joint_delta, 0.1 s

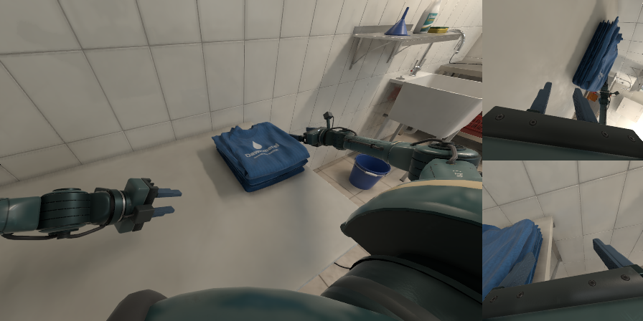R joints 49 71 -70 56 5 19 -102, 596 -612 877, 94 4 -34, 4 -100 0, 110. L joints 111 30 -132 115 -130 6 -42, 442 -10 914, 26 -72 -64, 21 -61 77, 41. Torso joints 359. Base. Head -28 40. Camera 104 -40 1297, 68 -36 -64, -47 -88 0

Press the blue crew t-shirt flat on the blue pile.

R532473478457474513524500 B500500500
